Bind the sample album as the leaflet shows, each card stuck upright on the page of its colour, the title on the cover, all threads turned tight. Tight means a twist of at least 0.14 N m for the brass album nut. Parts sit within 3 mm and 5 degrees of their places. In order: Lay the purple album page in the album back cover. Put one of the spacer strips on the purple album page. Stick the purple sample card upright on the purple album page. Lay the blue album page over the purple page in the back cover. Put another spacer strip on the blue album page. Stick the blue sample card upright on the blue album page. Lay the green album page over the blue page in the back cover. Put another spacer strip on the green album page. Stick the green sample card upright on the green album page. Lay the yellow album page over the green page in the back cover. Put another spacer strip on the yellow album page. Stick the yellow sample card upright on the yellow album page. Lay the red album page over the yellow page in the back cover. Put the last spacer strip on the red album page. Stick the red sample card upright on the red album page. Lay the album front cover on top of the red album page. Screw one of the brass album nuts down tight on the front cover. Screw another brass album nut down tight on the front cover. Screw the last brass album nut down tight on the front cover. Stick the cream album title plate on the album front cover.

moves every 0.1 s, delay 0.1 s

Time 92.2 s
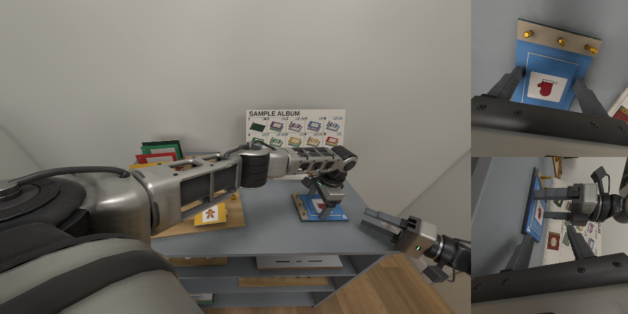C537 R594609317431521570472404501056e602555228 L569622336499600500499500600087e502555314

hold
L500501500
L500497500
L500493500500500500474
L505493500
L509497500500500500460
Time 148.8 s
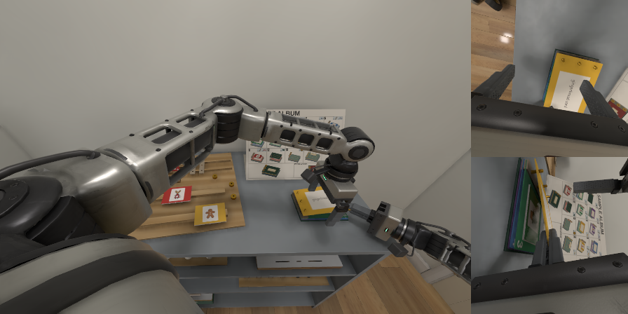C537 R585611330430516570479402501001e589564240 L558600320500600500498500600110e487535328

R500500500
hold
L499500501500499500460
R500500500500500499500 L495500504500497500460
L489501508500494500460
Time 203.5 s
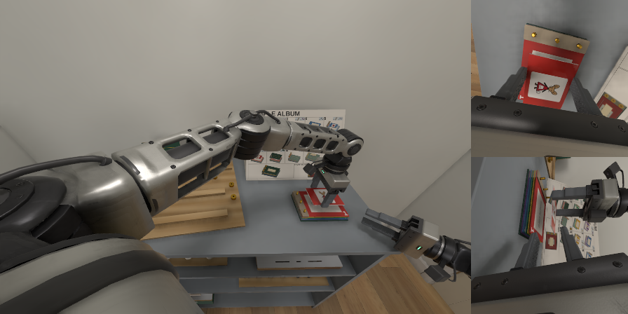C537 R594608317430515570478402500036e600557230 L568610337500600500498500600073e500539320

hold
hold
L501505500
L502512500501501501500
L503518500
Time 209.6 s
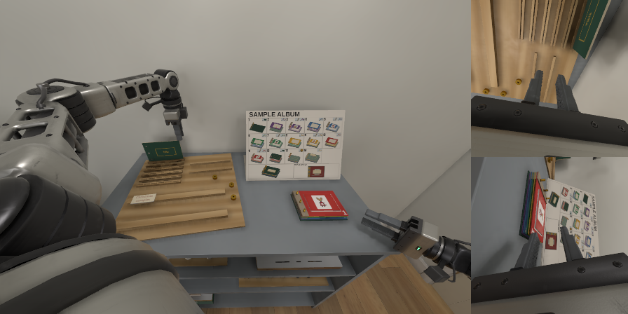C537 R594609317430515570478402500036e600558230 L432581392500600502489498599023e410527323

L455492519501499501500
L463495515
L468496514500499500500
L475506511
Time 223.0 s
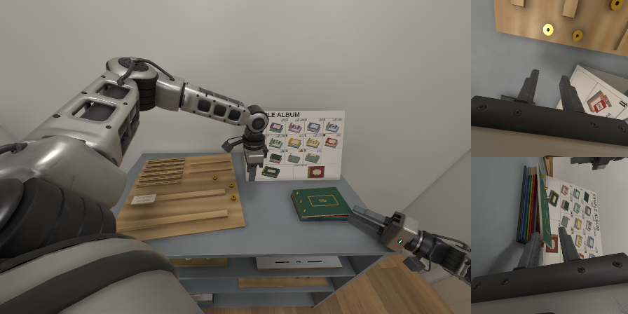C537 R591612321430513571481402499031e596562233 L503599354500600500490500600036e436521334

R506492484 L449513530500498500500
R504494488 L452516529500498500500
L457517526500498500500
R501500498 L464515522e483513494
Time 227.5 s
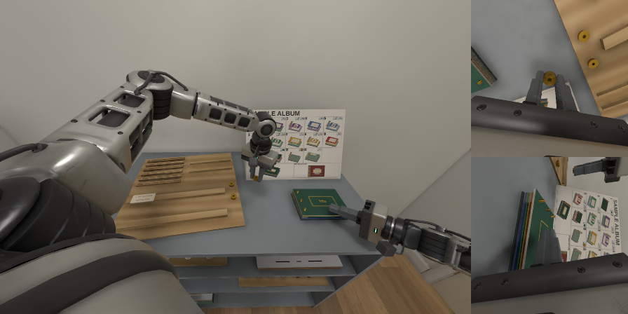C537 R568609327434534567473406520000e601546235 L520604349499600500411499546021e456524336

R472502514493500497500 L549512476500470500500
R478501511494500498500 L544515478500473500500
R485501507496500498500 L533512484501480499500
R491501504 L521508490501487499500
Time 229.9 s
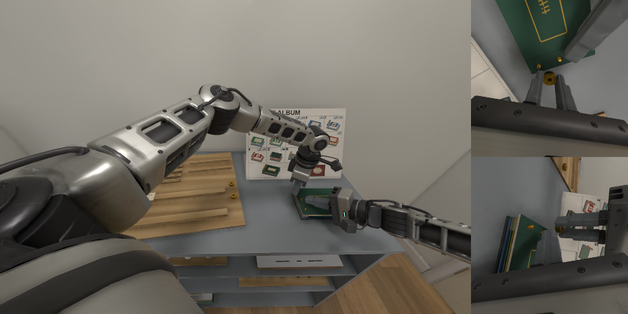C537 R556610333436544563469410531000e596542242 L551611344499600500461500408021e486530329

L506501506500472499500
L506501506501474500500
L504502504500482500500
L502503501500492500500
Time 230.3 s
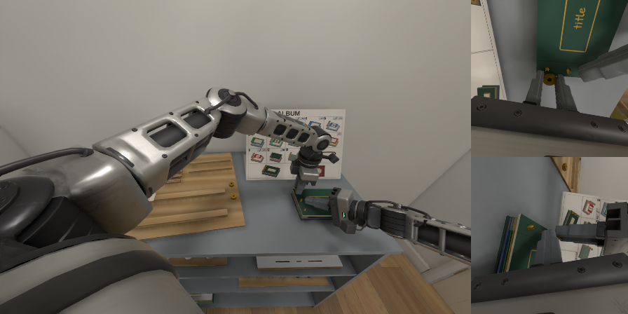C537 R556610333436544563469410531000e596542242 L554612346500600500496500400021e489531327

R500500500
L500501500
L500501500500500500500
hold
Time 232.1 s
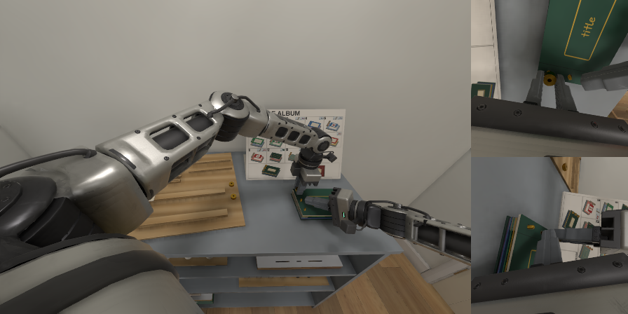C537 R556610334436544563469410531000e596542242 L554613346500600500499500400020e489532327

L500501500
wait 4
L499501500
L499501501
hold
L500501501
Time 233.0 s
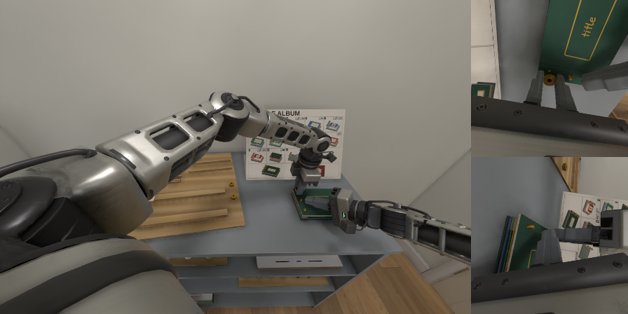C537 R556610334436544563469410531000e596542242 L554614346500600500499500400020e489532327

L501501501
L501501500
hold
L501501499
L501501498
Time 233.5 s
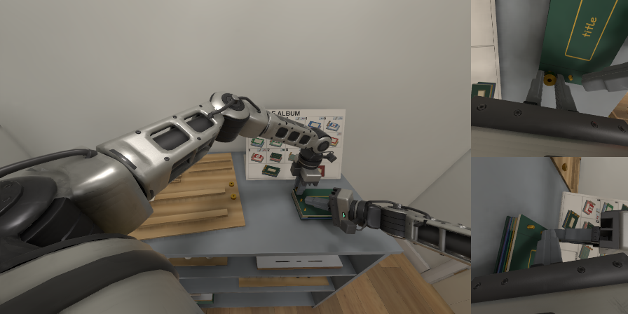C537 R556610334436544563469410531000e596542242 L554614346500600500499500400020e490533327

L500501498
L499501499
hold
hold
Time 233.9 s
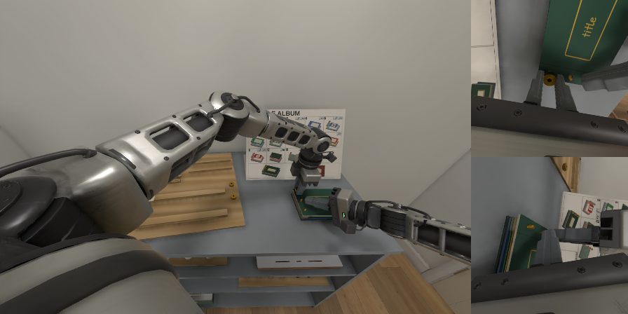C537 R556610334436544563469410531000e596542242 L554614346500600500499500400020e489532327

L500501500
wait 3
L500502500
L500504500
L500505500
L500507500
L500508500
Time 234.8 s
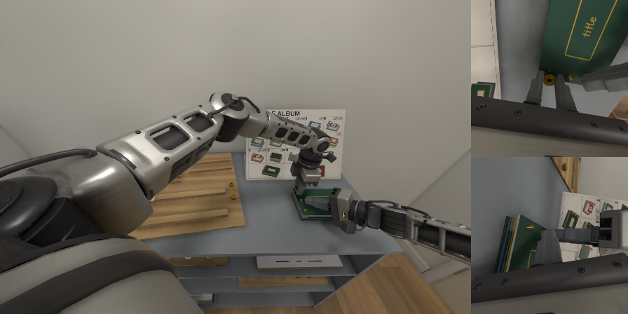C537 R556610334436544563469410531000e596542242 L554614346500600500499500400020e489533327

L500500500
hold
hold
hold
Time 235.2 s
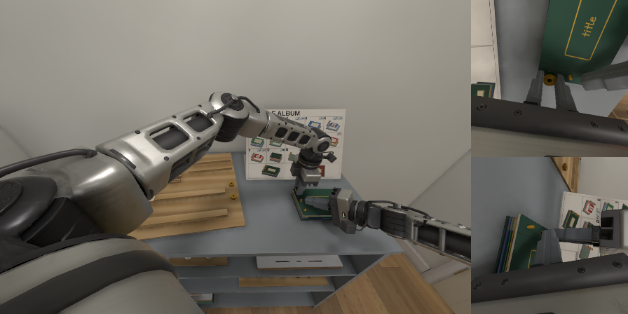C537 R556610334436544563469410531000e596542242 L554614346500600500499500400020e489533327

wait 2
L501501500
L501502500
hold
L501502500
L500502500
L499502500
L499502501
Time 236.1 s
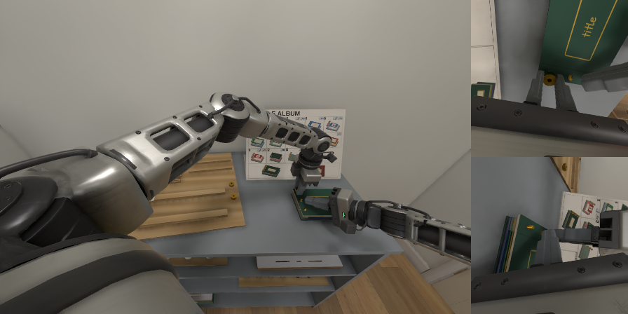C537 R556610334436544563469410531000e596542242 L554614346500600500499500400020e489533327

hold
L500502502
L501502502
L501502501
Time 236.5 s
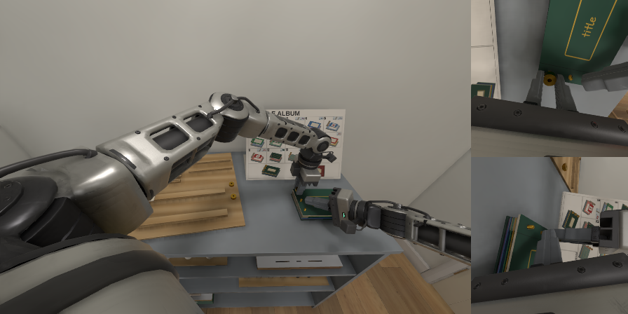C537 R556610334436544563469410531000e596542242 L554614347500600500499500400020e490533327

L501500498
hold
L500499498
L499500498
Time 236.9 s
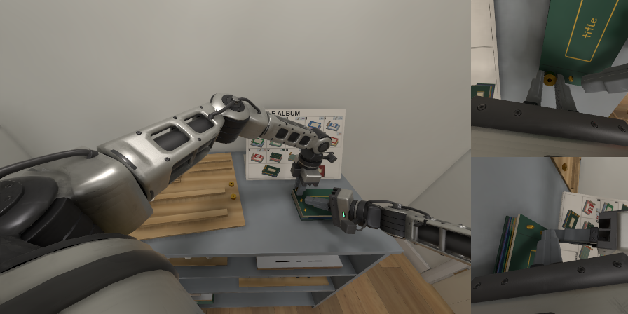C537 R556610333436544563469410531000e596542242 L554614346500600500499500400020e490533327

L498500499
L498500501
L498500502
L500500501
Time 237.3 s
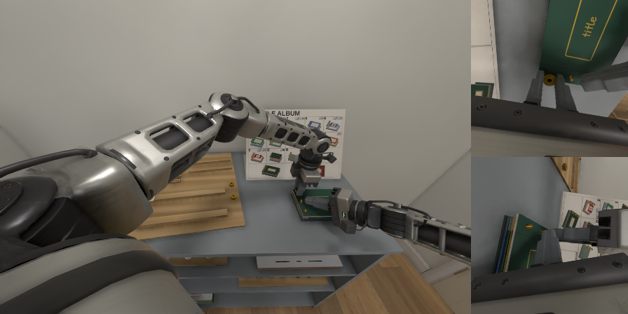C537 R556610334436544563469410531000e596542242 L554614346500600500499500400020e489533327

L501500501
hold
hold
hold
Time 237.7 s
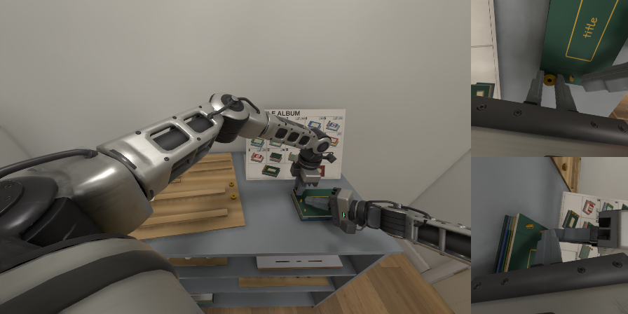C537 R556610334436544563469410531000e596542242 L554614346500600500499500400020e489533327

L500501500
L500502500
L500504500
L500504500
L500504500
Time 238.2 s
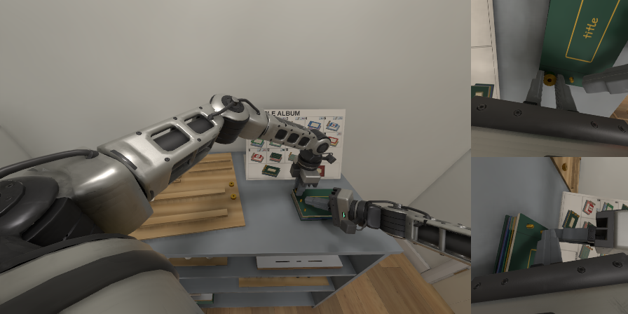C537 R556610334436544563469410531000e596542242 L554615346500600500499500400020e490534327

L500505500
L500500500
hold
hold
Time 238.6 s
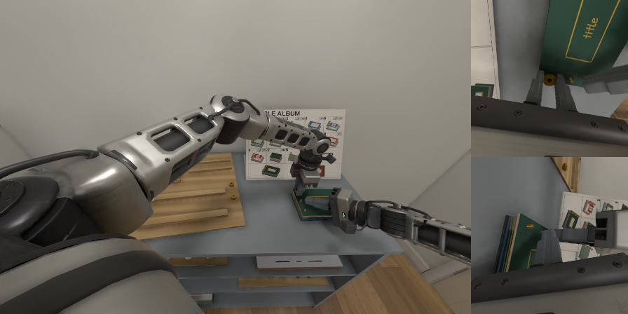C537 R556610333436544563469410531000e596542242 L554615346500600500499500400020e489534327

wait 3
L500501500
L500501500500502500508
L500502500500512500500
L500502500500524500500
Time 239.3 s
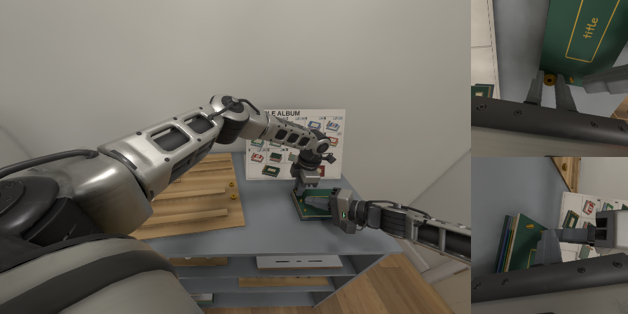C537 R556610334436544563469410531000e596542242 L554615346500600500492500400020e489534327

L500502500500539500500
L500502500500551500500e499504501
L501502500500557500500
L501502500500558500500e500502500
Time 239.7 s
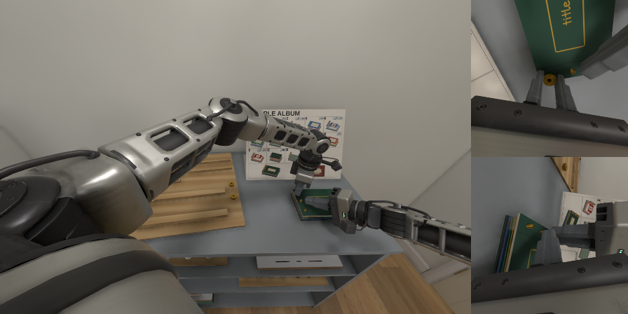C537 R556610334436544563469410531000e596542242 L554615346500600501432500427020e489535328

L501502500499558500500
L501502500500558500500
L501502500500557500500
L501502500500557500500e501503500
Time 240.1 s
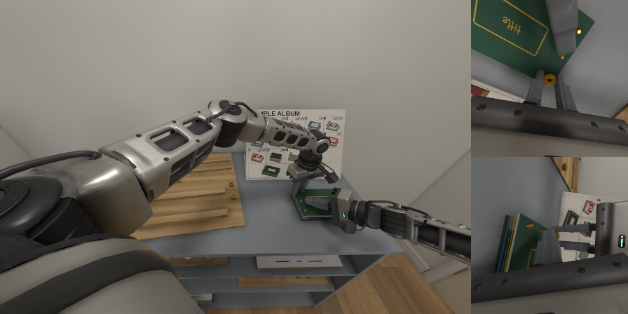C537 R556610334436544563469410531000e596542242 L554615347500600501400500501020e488537328

L500502499500558500500
L500502499500558500500
L500502499499558500500e501503500
L500502499499558500500
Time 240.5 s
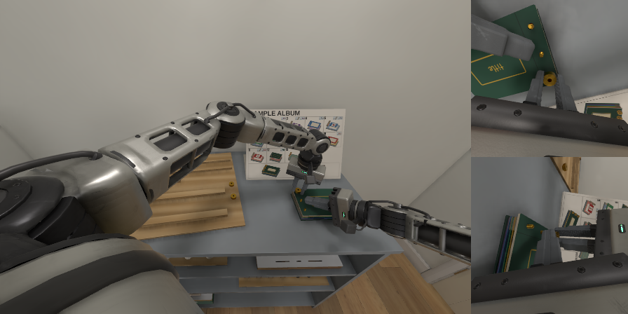C537 R556610333436544563469410531000e596542242 L554615346501600500426500567020e488538328

L500502499500558500500
L500502499500557500500e501503500
L500502499500557500500
L500502499500558500500
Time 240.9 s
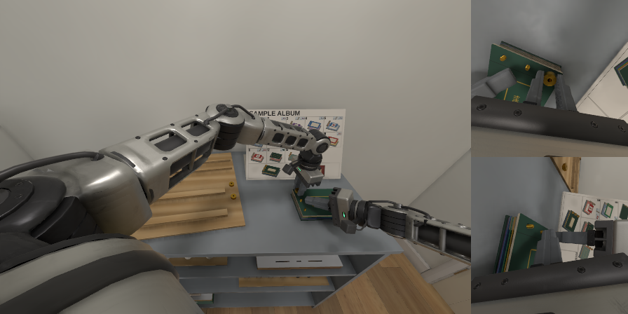C537 R556610334436544563469410531000e596542242 L554615346501600500499500600020e488539328

L500502499500558500500e500502500
L499502499500558500500
L499502500500558500500
L499502500500558500500e501502500
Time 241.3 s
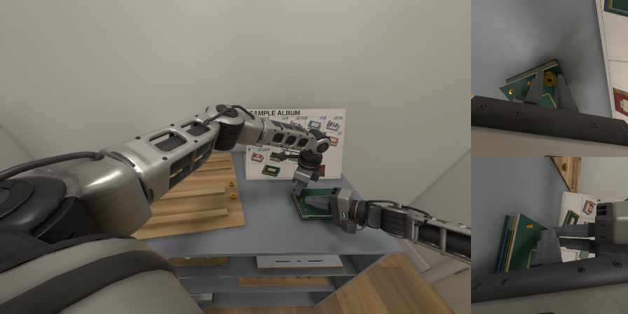C537 R556610334436544563469410531000e596542242 L554615346501600499581500559020e487539328

L499502500500557500500
L499502500500557500500
L499502500500558500500e501500500
L499502500500558500500
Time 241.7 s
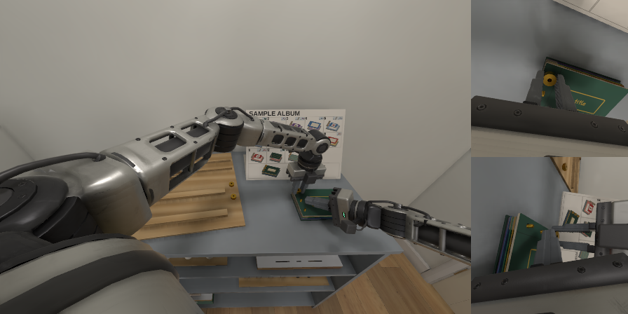C537 R556610334436544563469410531000e596542242 L554615346500600499600500491020e487540328

L500502500500557500500
L500502500500555500500
L500502500500546500500
L500502500500532500510e500499500
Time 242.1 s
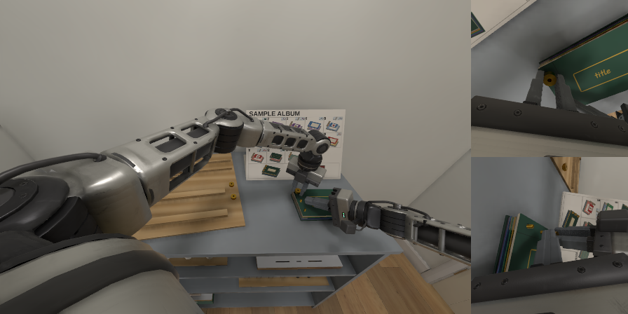C537 R556610334436544563469410531000e596542242 L554615346500600500562500422020e487541328

L500502500500507500506
L500502500500483500500
L501500500500462500500
L500499500500449500500e501498500
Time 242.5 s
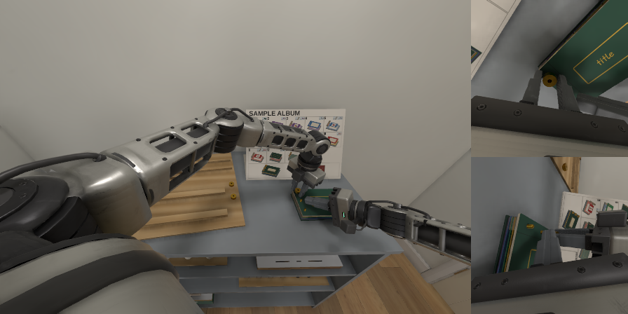C537 R556610333436544563469410531000e596542242 L554616346500600500570500428026e487541328

L500499500500444500500
L501499501500443500500
L500500500500443500500e500497500
L500500500500443500500
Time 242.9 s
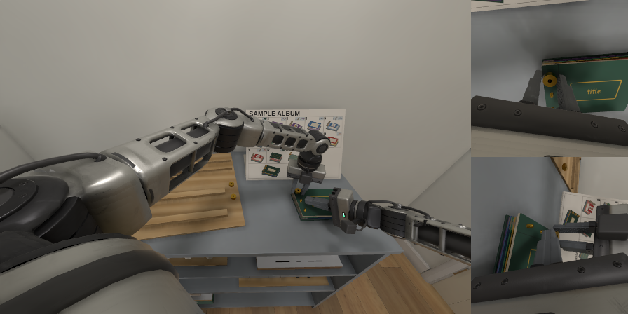C537 R556610333436544563469410531000e596542242 L554616346500600499600500502026e487540328

L500500500500443500500
L500501500500443501500
L500500500500443501500e501496499
L500500500500443500500
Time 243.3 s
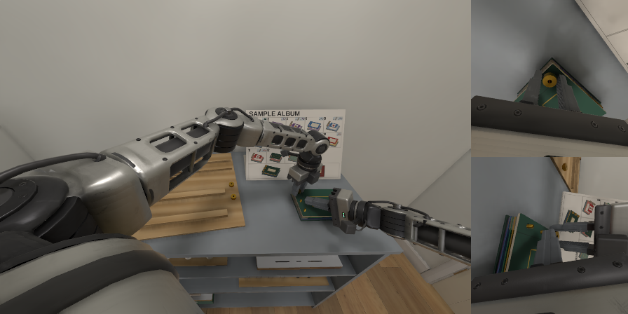C537 R556611333436544563469410531000e596542242 L554616346500600499573501568026e488540328

L500500500500443500500
L500500500500443500500e499497500
L500500500500443500500
L500499500500443500500
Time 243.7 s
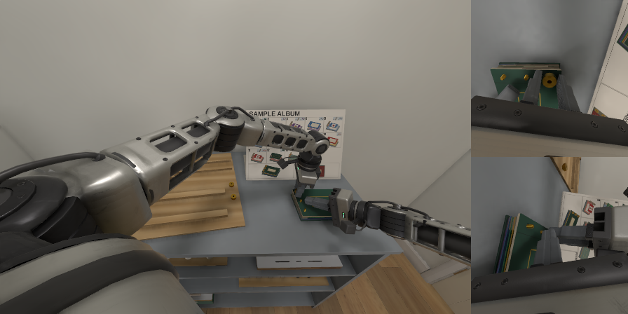C537 R556611333436544563469410531000e596542242 L554616346501600500499500600026e487539328

L500500500500442500500e501497500
L500500501500443500500
L500499500500443500500
L500500500500443500500e502498500
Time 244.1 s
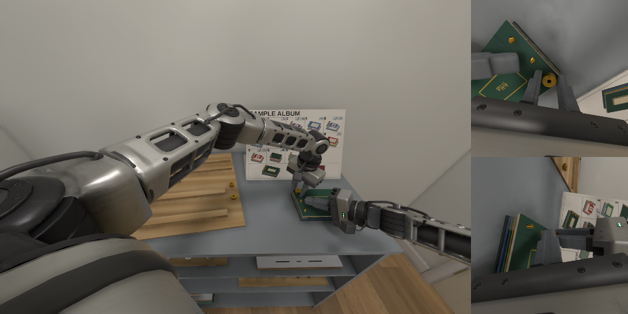C537 R556611334436544563469410531000e596542242 L554616346501600500425501566026e487538328

L500500500500443500500
L500500500500443500500
L500499500500443500500e503495499
L500500500500443500500
